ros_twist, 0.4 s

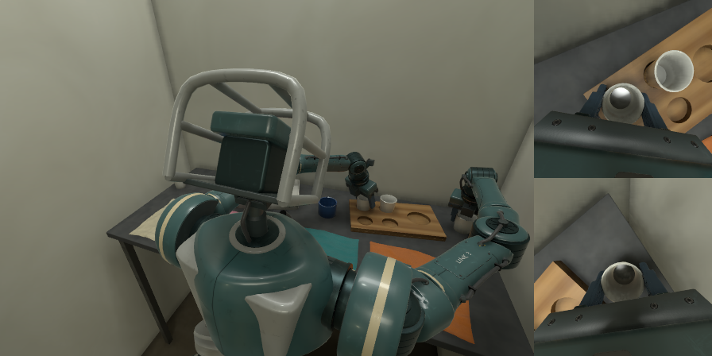R 679 -397 36, 29 -8 -95, -23 -97 1, 57. L 636 -74 45, 36 -19 -91, -46 -89 0, 57. Base. Camera -251 -219 635, 72 49 -49, 53 -84 -6

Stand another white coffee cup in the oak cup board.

right_twist: {linear: {x: -0.001, y: 0.000, z: 0.001}, angular: {x: 0.00, y: 0.00, z: 0.00}}
right_gripper: {position: 0.054}
left_twist: {linear: {x: -0.001, y: 0.001, z: 0.000}, angular: {x: -0.01, y: 0.00, z: 0.00}}
left_gripper: {position: 0.080}
cmd_vel: {linear: {x: 0.000, y: 0.000}, angular: {z: 0.000}}
